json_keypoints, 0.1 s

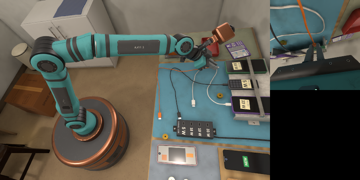R 960 33 887, 69 -16 -70, 23 97 0, 11. Camera 690 -445 1568, -17 52 -84, 97 -7 -24
{"arm": {"points": [877.4, 51.7, 971.2, 957.0, 17.9, 886.6, 963.9, 47.9, 886.7]}}

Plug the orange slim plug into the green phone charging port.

{"arm": {"points": [882.3, 51.1, 970.6, 963.5, 23.2, 886.3, 967.8, 42.7, 886.3]}}
